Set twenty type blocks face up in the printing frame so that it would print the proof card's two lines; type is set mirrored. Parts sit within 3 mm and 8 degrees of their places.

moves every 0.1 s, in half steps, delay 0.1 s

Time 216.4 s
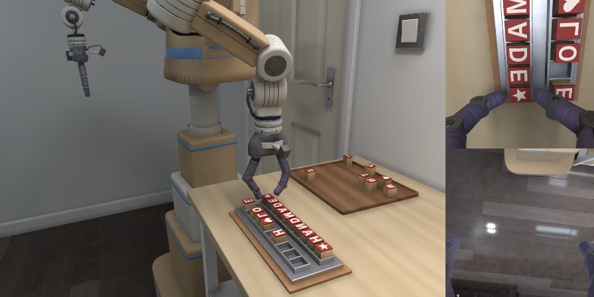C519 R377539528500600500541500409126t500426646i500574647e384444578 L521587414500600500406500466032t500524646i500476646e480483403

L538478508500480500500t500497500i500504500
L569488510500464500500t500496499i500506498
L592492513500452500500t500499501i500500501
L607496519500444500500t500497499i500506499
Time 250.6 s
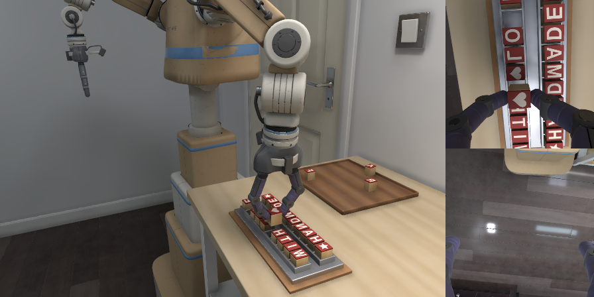C519 R377539528500600500541500409126t500426646i500574647e384444578 L519582383496599512594500533020t500518646i500482647e492473401

hold
hold
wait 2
L502496505
hold
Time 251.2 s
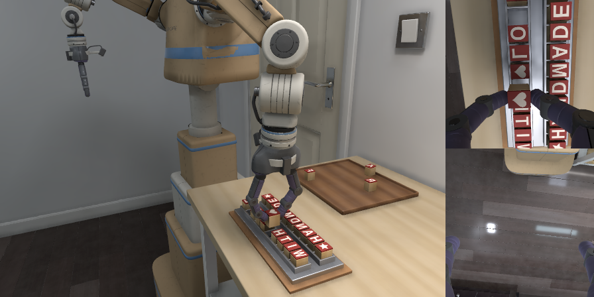C519 R377539528500600500541500409126t500426646i500574647e384444578 L518582383496599511594500534020t500518646i500482647e492473401

hold
hold
L501506503
L503516504500498500500
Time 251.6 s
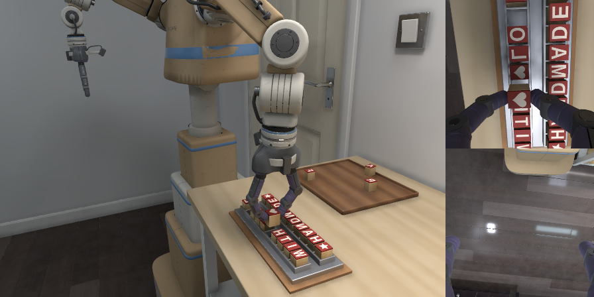C519 R377539528500600500541500409126t500426646i500574647e384444578 L519583383496599511594500534020t500518646i500482647e492473401

L503522504
L501522503
L501520503
L501518503t500496499i500507498
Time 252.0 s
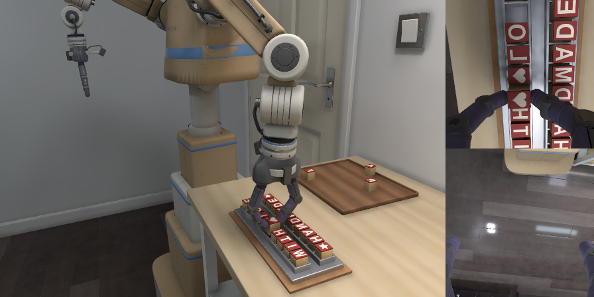C519 R377539528500600500541500409126t500426646i500574647e384444578 L519588383496599511594500535020t500518646i500482647e493476400

L500512504t500499499i500502499
L501506503t500501500i500499500
L501500503t500503500i500497500
Lt500505500i500495500
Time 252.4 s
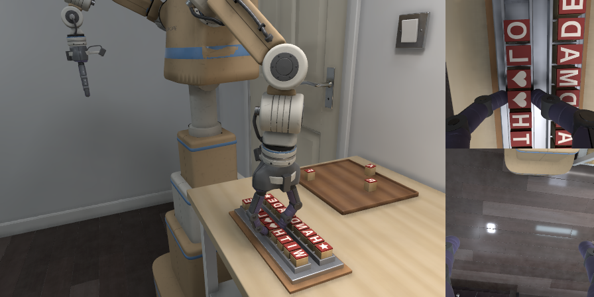C519 R377539528500600500541500409126t500426646i500574647e384444578 L519591383496599511594500535022t500519646i500480647e494479400

Lt500506500i500494500
Lt500504500i500497500
L501494503
L501486503
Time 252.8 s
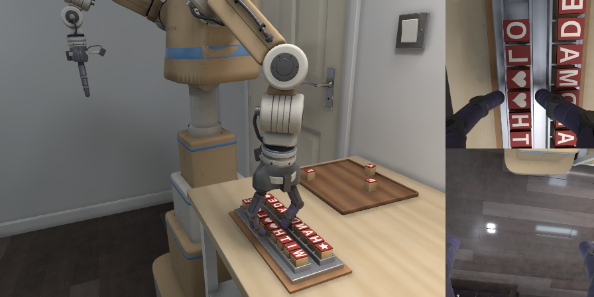C519 R377539528500600500541500409126t500426646i500574647e384444578 L519591383496599511594500535033t500525646i500476647e494479400

L501474503
L501464503
L502460505500502500500t500499500i500501500
L514468512502514501500t500496499i500507498
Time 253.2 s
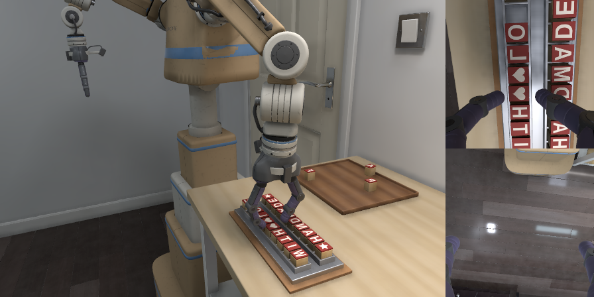C519 R377539528500600500541500409126t500426646i500574647e384444578 L519585383496599511594500535033t500525646i500476647e493476400

L531478523502528501500t500499500i500501500e497504501
L554488539502548501500t500499500e500520500
L572492552501566503500i500498501
L583494562501578503500
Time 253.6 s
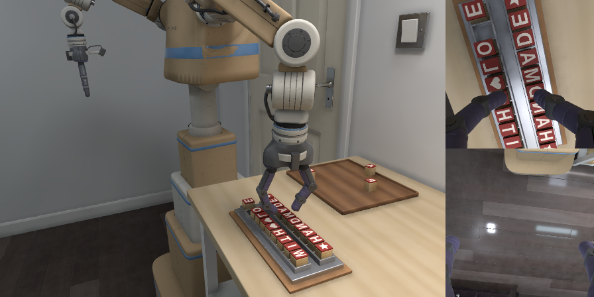C519 R377539528500600500541500409126t500426646i500574647e384444578 L527582389499599513600500509029t500523646i500478647e492475400

L591496569502584501500
L590496570502586501500
L587496571502588501500
L585498575503586499500
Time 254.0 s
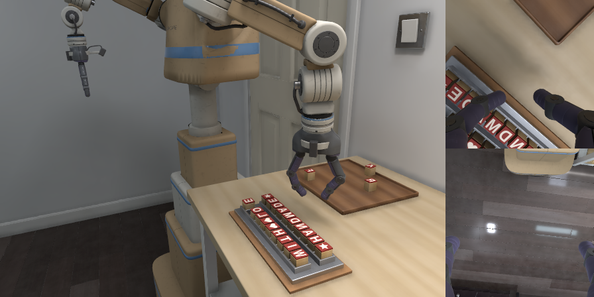C519 R377539528500600500541500409126t500426646i500574647e384444578 L546582402505599512587502451030t500523646i500477647e496482400

L584498577503586499500
L582496577503586499500
L582496577503586499500
L581498579503586499500
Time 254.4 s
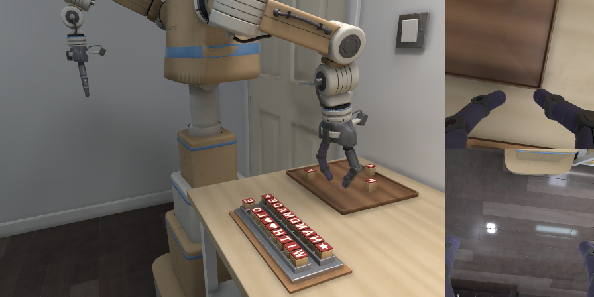C519 R377539528500600500541500409126t500426646i500574647e384444578 L563582418512599508543502410030t500523646i500477647e507489400

L580496581501588498500e607478519
L578494580501586498500e623458531
L575498585502586496500
Re502498496 L576502588502588496500e630476571
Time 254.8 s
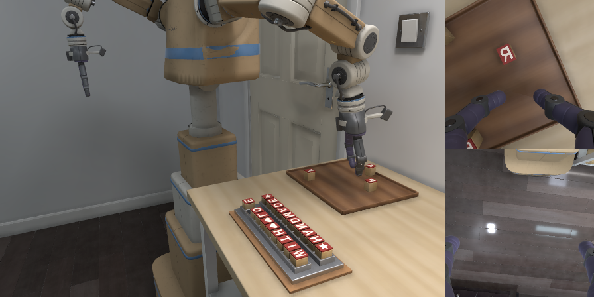C519 R377539528500600500541500409126t500426646i500574647e384445578 L580581434516599500482503402030t500523646i500477647e529485405

L570508587501586498500e617498584
L565518589501584498500e608510596
L565518585500578496500
L548514565499558497500
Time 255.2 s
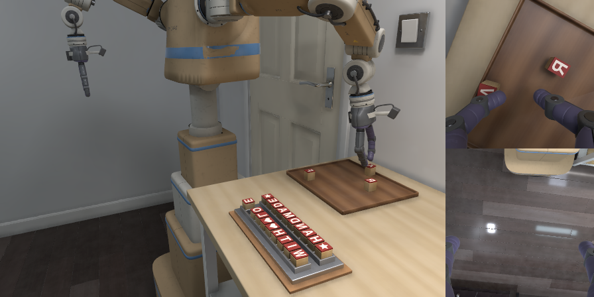C519 R377539528500600500541500409126t500426646i500574647e384444578 L595584451515598490429504429030t500523646i500477647e556483422

L533510546501540498500
L516504522501522498500
L505500507
hold
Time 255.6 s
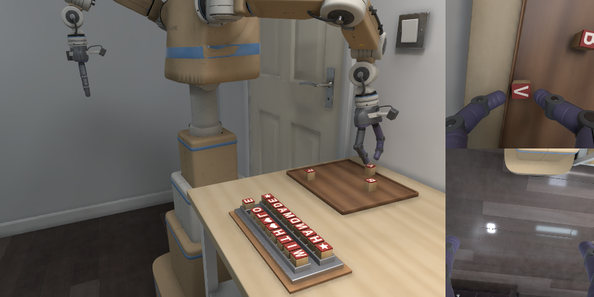C519 R377539528500600500541500409126t500426646i500574647e384444577 L600587459513598487414505450030t500523646i500477647e565485435

hold
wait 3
L500498500
hold
hold
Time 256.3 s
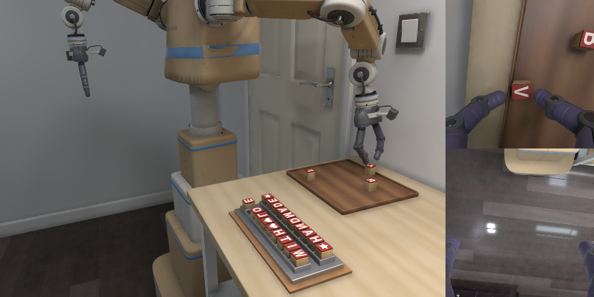C519 R377539528500600500541500409126t500426646i500574647e384444577 L600587459514598487414505449030t500523646i500477647e565485435

hold
L501512503
L501524503
L501526503
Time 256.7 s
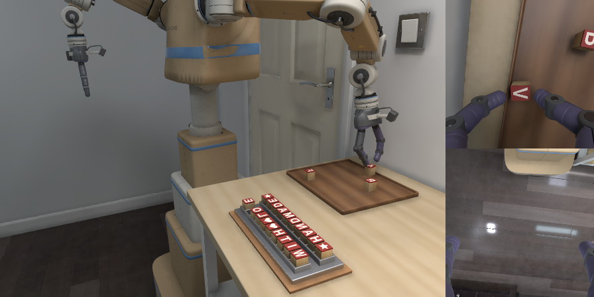C519 R377539528500600500541500409126t500426646i500574647e384444577 L600589459513598487414505449030t500523646i500477647e565486435

L499522502t500496500i500505500
L500514500
L499508502t500496500i500505500
Lt500498499i500505498
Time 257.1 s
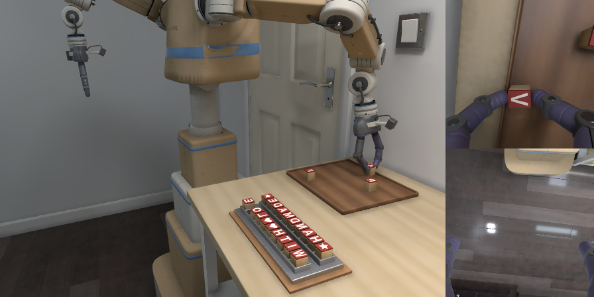C519 R377539528500600500541500409126t500426646i500574647e384444577 L600593458513598487414505449023t500520646i500481647e566488437

L501498503t500493498i500512496
Lt500488496i500518493
Lt500488495
L501494503t500488496
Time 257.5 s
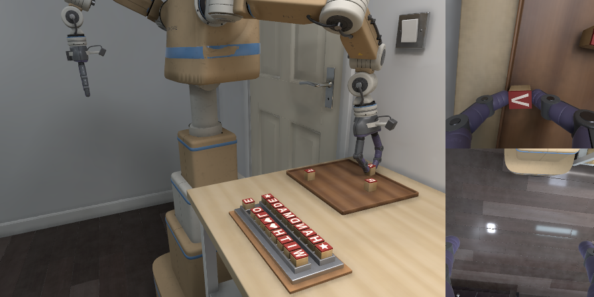C519 R377539528500600500541500409126t500426646i500574647e384444577 L600593459513598487414505449019t500518646i500483646e566489437

L501480503t500489496i500515494
L501464503t500490497
L501450503i500514495
L498446499500498500500
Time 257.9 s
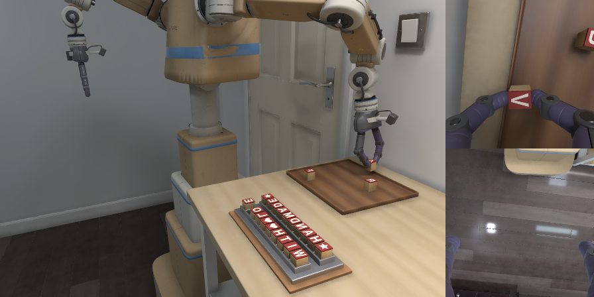C519 R377539528500600500541500409126t500426646i500574647e384444577 L600588459514598487414505449019t500518646i500483646e565487436

L488456492499488502500t500491496i500513495
L475470478499474502500t500491497i500513496
L456480459500452500500t500492497i500512496
L436486445500432500500
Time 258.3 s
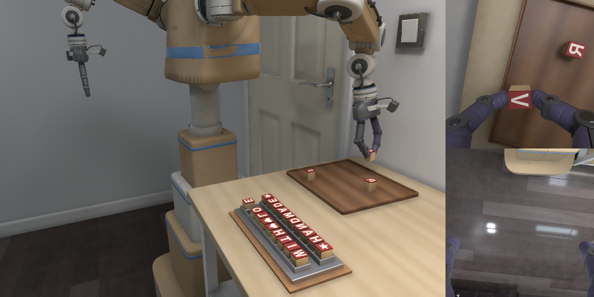C519 R377539528500600500541500409126t500426646i500574647e384444577 L597580455515598489421505438019t500518646i500483646e562482430

L422494438500420500500
L417496438500416500500
L417498438500414500500
L418498440499416502500e370506438
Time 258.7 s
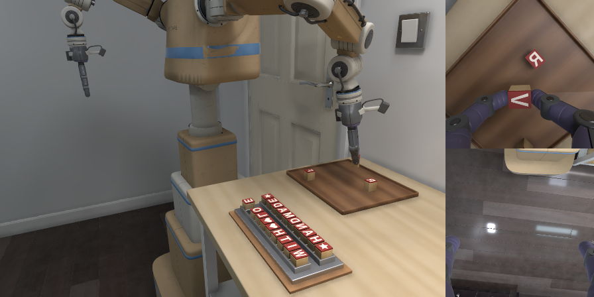C519 R377539528500600500541500409126t500426646i500574647e384444577 L581579442519598499468505405019t500518646i500483646e541482411

L417498442499416502500
L414498445500414500500
L414498445500414500500
L413498447500414500500
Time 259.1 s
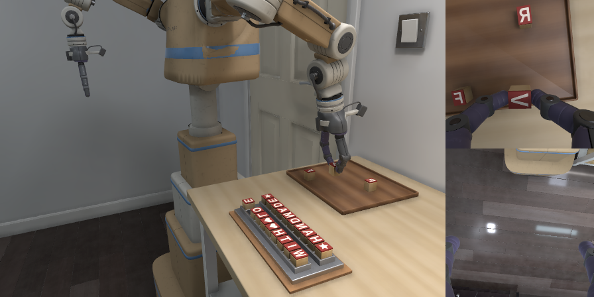C519 R377539528500600500541500409126t500426646i500574647e384444578 L562580430516598510528505404019t500518646i500483646e515482401

L414496448500414500500
L414498449499414502500
L410498452499412502500
L409498454499412502500
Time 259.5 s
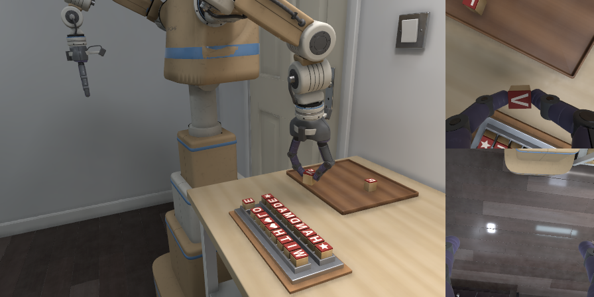C519 R377539528500600500541500409126t500426646i500574647e384444578 L543580419507598517578505438019t500518646i500483646e498478400

L410500456500414500500
L409502458500416500500
L411506464500418500500
L417508469499422502500
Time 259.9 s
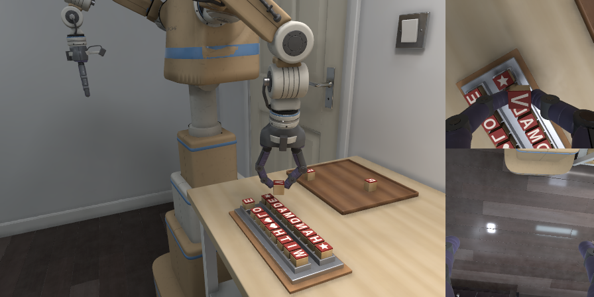C519 R377539528500600500541500409126t500426646i500574647e384444578 L524580409497598518600505494019t500518646i500483646e491471401

L434508475499440502500
L456504485500460500500
L479500494500478500500
L494498499
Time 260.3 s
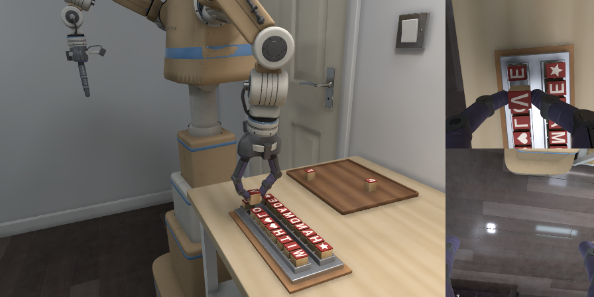C519 R377539528500600500541500409126t500426646i500574647e384444578 L511582404490598516594504533019t500518646i500483646e490467402

L501498503
hold
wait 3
L502496505
hold
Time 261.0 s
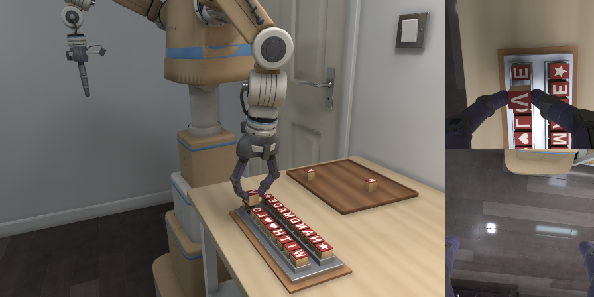C519 R377539528500600500541500409126t500426646i500574647e384444578 L511582404489598516594505534019t500518646i500483646e490467402

hold
hold
L501508503
L501518503
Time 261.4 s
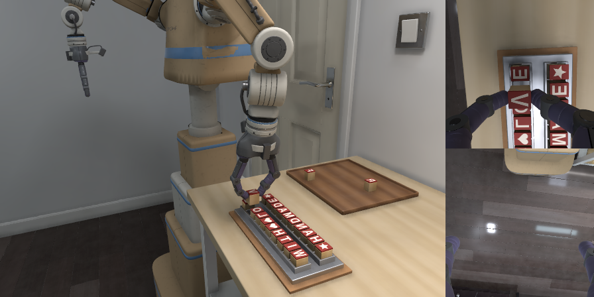C519 R377539528500600500541500409126t500426646i500574647e384444578 L511582405489598516594505534019t500518646i500483646e490467402

L501522503
L500522500
L501520503
L501516503t500494498i500508497
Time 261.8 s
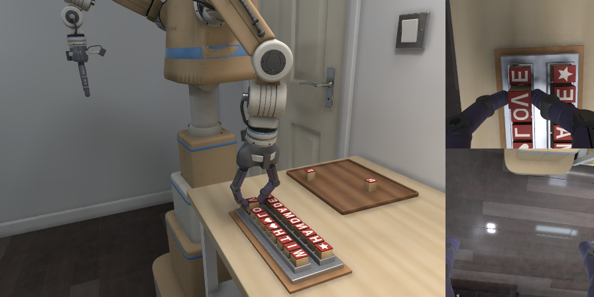C519 R377539528500600500541500409126t500426646i500574647e384444578 L511588404489598516594505534019t500518646i500483646e491471401

L501512503t500498499i500503499
L501506503t500501500i500499500
Lt500503500i500497500
Lt500504500i500497500
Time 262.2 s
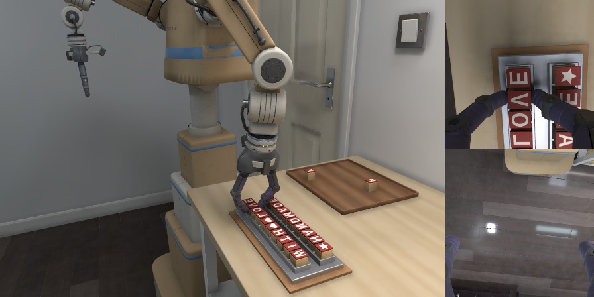C519 R377539528500600500541500409126t500426646i500574647e384444578 L511591405489598516594505534022t500520646i500481647e492473400

hold
Lt500501500i500498500
L501496503t500504500i500495500
L501486503
L501474503
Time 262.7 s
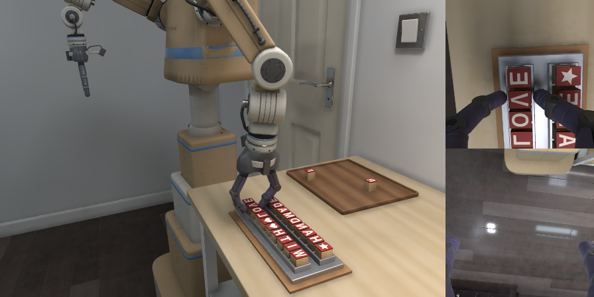C519 R377539528500600500541500409126t500426646i500574647e384444578 L511591405489598516594505534029t500523646i500478647e492473400

L501464503
L501454503t500506500i500494500
L501438503498500499500t500518500i500482500
L501424503496500498500t500528500i500471500
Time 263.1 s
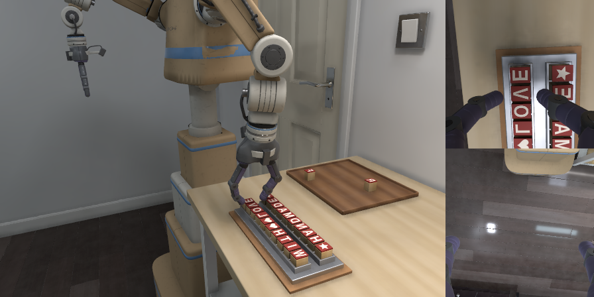C519 R377539528500600500541500409126t500426646i500574647e384444578 L511584405489598515594505534038t500528646i500473647e490468401

L501420503495500497500t500535500i500464500
L501420503493500496500t500529500i500467499
L500424504492498494500t500520500
L502432505492498494500t500508500
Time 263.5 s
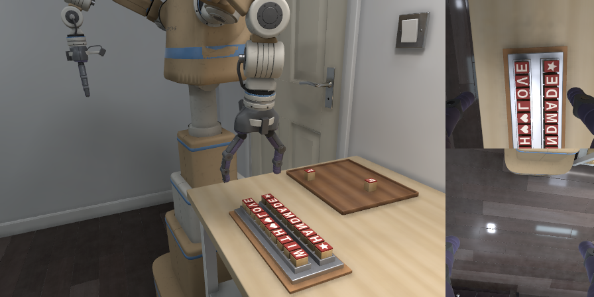C519 R377539528500600500541500409126t500426646i500574647e384444578 L511568404491599511594504534113t500565647i500436648e484456406

L500438504492500494500t500503500
L501446503492500494500t500501499
L501456503492500494500
L503464504492500494500
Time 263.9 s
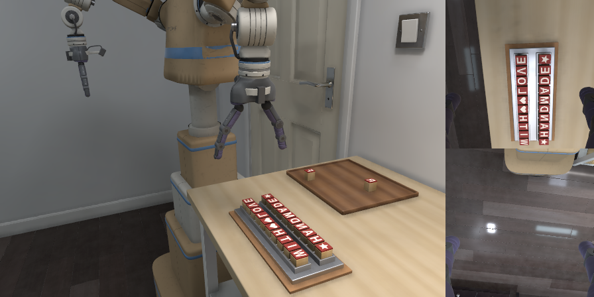C519 R377539528500600500541500409126t500426646i500574647e384444578 L511555405496600505594502534126t500574646i500426646e477446412

L503474504494500495500
L501484503495500497500
L501492503
hold
